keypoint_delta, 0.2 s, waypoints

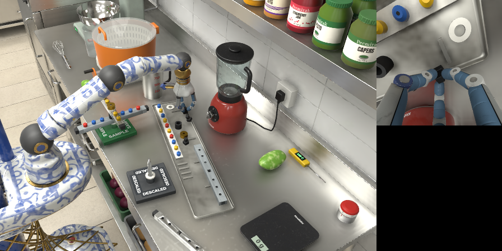R 5 1069 1361, 5 100 4, 60 -7 80, 12, tips 0 -12 146, 12 6 146, -14 8 147. Base. Camera 1107, 1 65 76, 100 -2 0

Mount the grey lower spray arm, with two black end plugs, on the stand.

R497499496508500508486501494t500507497i494497497m510494495 B500500500
